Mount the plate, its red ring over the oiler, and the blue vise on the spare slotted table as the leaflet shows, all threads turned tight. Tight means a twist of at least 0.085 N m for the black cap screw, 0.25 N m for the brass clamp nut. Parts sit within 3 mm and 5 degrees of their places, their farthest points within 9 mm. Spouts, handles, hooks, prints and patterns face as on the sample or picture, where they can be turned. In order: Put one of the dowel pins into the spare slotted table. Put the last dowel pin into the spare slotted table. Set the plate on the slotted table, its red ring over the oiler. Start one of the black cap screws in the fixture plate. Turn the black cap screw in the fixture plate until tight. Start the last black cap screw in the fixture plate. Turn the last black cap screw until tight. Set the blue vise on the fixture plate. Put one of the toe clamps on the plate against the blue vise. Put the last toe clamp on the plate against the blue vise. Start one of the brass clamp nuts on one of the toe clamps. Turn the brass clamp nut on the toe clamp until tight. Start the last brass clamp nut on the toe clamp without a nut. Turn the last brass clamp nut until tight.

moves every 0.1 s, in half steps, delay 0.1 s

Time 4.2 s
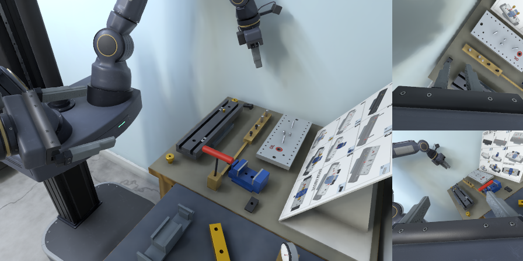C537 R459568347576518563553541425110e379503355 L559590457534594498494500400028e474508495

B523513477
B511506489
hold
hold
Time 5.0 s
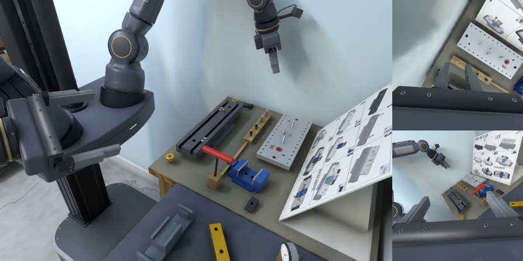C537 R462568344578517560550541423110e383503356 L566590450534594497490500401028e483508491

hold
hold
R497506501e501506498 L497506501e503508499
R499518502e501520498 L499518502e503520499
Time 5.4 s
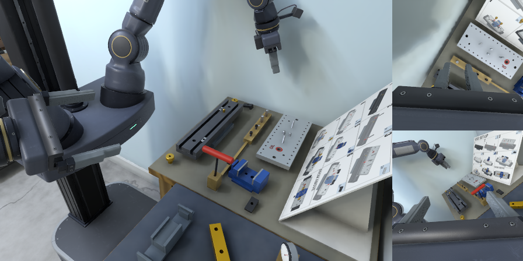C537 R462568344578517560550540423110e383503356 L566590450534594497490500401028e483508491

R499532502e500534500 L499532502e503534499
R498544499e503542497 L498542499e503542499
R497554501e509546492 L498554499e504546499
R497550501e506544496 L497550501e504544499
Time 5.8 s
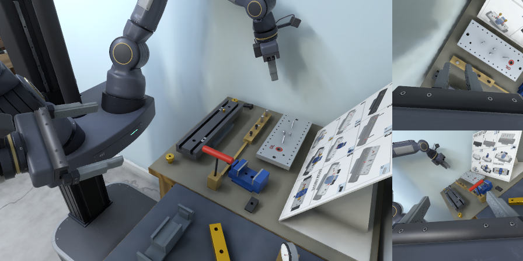C537 R462577344578517560550540423110e384511355 L566599450534594497490500401028e484516491

R499544502e503544499 L499544502e501544498
R497538501e499544502 L497538501e498544499
R497544501e500546500 L497542501e500546500
R498544499e500546500 L497542501e500546500
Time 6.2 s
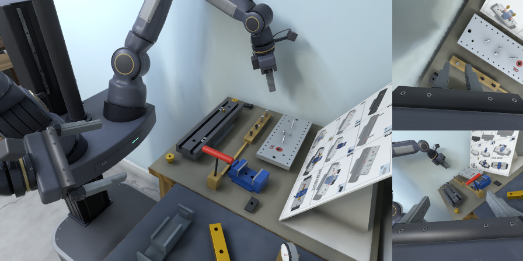C537 R462586344578517560550540423110e384521355 L566608450534594497490500401028e484525491

R498544499e501546498 L499542502e502546501
R499540502e500544500 L500542500e502544501
R499542502e500544500 L499542502e503544499
R499540502e500544500 L497540501e501544498
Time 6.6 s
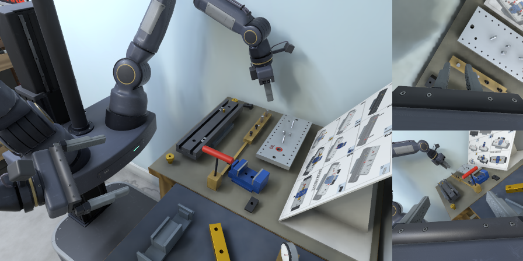C537 R462595344578517560550540423110e384530355 L566618450534594497490500401028e484535491

R497536501e497542503 L497534501e498542499
R497524501e494536506 L498524499e497536501
hold
hold
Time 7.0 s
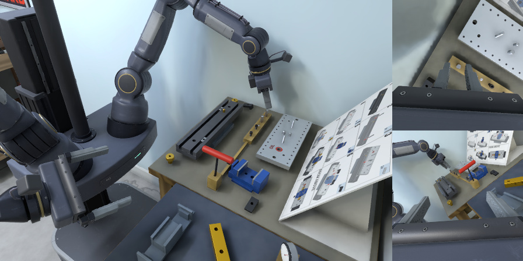C537 R462601344578517560550541423110e383537356 L566623450534594497490500401028e483541491

hold
L497502501
hold
L497502501
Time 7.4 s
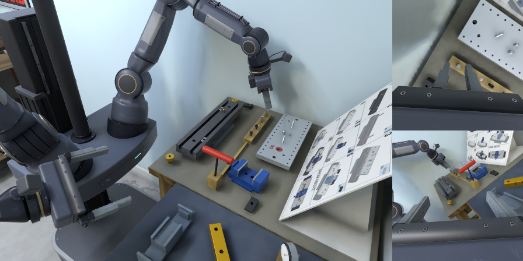C537 R462601344578517560550540423110e383536356 L566623450534594497490500401028e483541491

L501512498
L501522496
L501530496
L499532497
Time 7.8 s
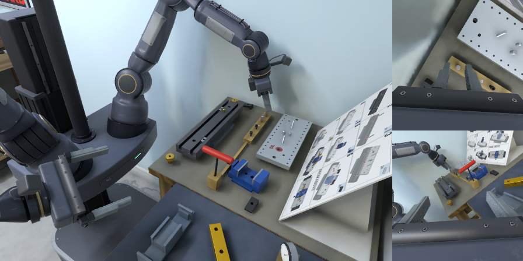C537 R462601344578517560550541423110e383536355 L566626450534594497490500401028e484542491

L498532499
L497524501
hold
L499502502
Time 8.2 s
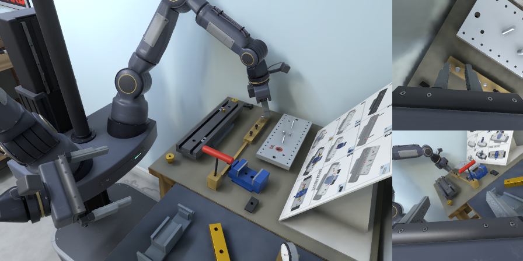C537 R462601344578517560550541423110e383536356 L566632449534594497490500401028e487543490

L499500502500502500472
hold
hold
L498498499
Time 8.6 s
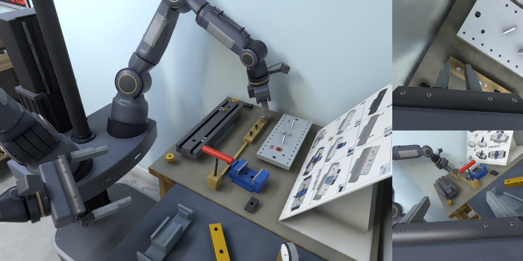C537 R462601344578517560550540423110e383536355 L566632449534594496489500401012e487543490

hold
hold
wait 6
L498488499
L498478499
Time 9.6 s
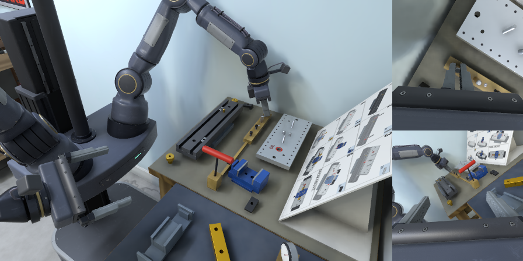C537 R462601344578517560550540423110e383536355 L566631449534594496489500401008e487543490

L500466500
L497462501
L482456502
L465456505
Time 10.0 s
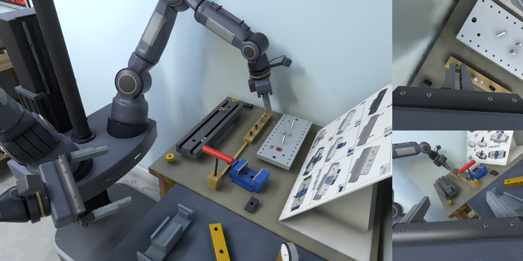C537 R462601344578517560550541423110e383536355 L565624449534594496489500401008e483541491

L437458506500502500500
L413468506
L396476509500504500500
L393484510
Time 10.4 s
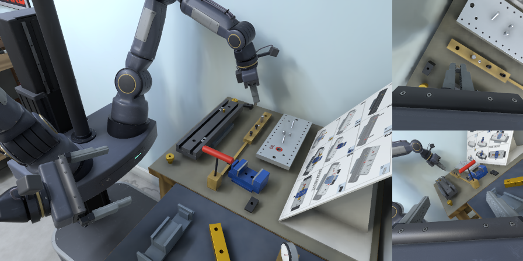C537 R462601344578517560550540423110e383536355 L549617451535594496487500401008e469536495

L406498508
L424508506499502502500
L450514504
L472514503
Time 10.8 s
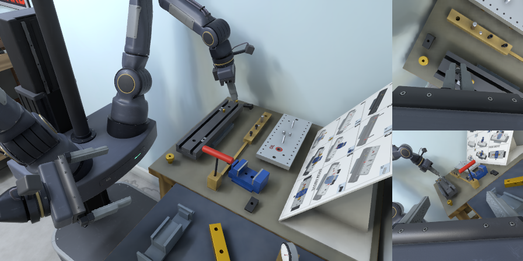C537 R462601344578517560550541423110e383536355 L534618452534594495486500401008e456534499

L489510501
L497504501
hold
hold
L499500502
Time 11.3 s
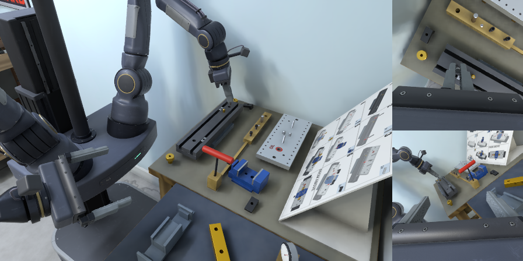C537 R462601344578517560550541423110e383536355 L533620452534594495486500401008e456534499

L499504502500502500500
L497508501
L497510501
L497510501
L499510502
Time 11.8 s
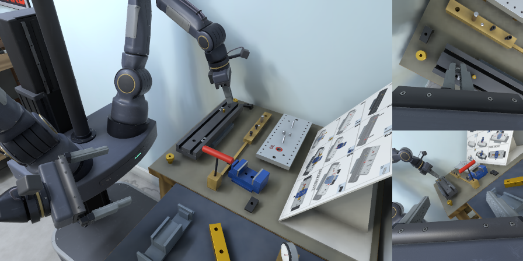C537 R462601344578517560550540423110e383536355 L533621452534594495485500401008e456534499

L499510502
L499512502
L499518502
L499522502
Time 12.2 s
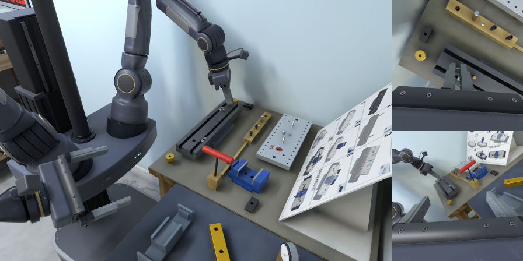C537 R461601344578517560550540423110e383536355 L532622452534594495485500401008e457534499

L499526502
L499524502
L499528502
L499532502
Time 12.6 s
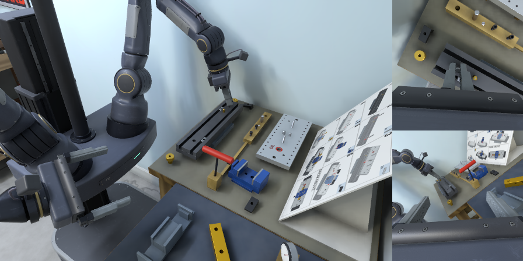C537 R461601344578517560550540423110e383536355 L532623452535593495485500401008e457534499

L499534502
L499538502
L499542502
L499544502
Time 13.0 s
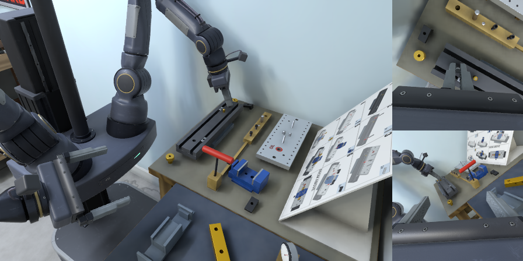C537 R461601344578517560550540423110e383536355 L532624452536593495485500401008e457534499

L499542502
hold
R504500501 L502502501501500503500
hold
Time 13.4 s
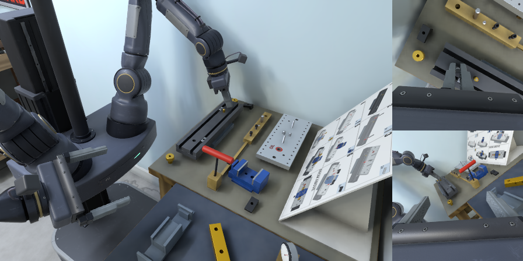C537 R461601344578517560550540423110e383537355 L532625452536593495485500401008e458534499

hold
hold
hold
hold
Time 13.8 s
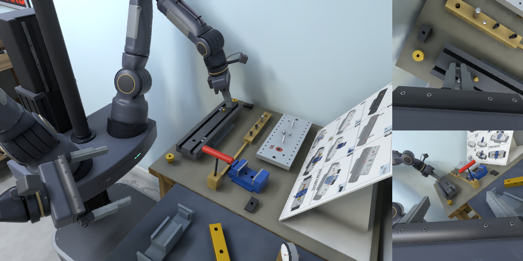C537 R462601344578517560550540423110e383537355 L532625452535594495485501401008e458534499

L499500502
hold
hold
hold
L499500502500500500516
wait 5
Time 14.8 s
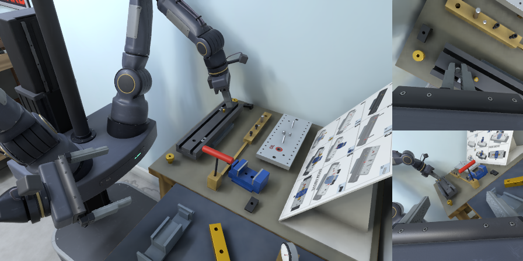C537 R462601344578517560550541423110e383536355 L533625452535594495485501401023e458534499

hold
hold
L498490499499500502500
L500480500
L504464499499500502500
